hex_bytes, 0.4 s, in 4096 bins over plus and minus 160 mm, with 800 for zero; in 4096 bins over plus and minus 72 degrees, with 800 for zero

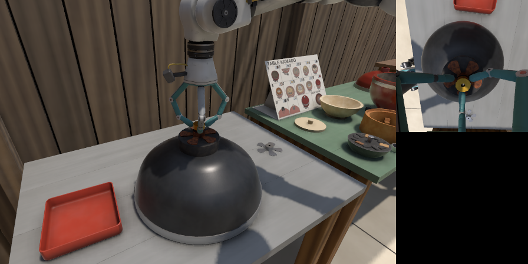R 7 295 515, 0 100 0, -4 0 100, 37, tips 0 -25 167, 22 13 168, -21 12 168. Base. Camera 487, 0 49 87, 100 -1 0

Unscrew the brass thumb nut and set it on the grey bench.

8027FC7F9803801B50D8180083C8057CA7D77FF8367D77FF800800800
